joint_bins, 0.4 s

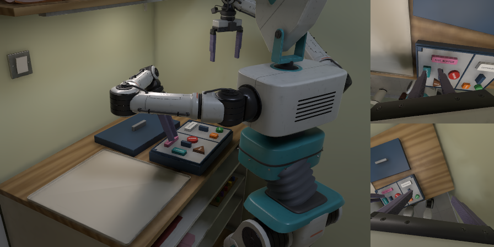R joints 120 13 -94 51 -68 110 -139, 540 -120 1146, 0 0 -100, 0 -100 0, 128. L joints 91 57 -93 100 114 -94 -90, 380 242 904, -35 -21 -91, 70 -70 -10, 37. Torso joints 322. Base. Camera -666 833 1523, 77 -48 -42, -52 -85 2

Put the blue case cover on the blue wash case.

128 128 128 129 128 128 128 255 135 105 123 90 114 128 167 74 128 128 128 128
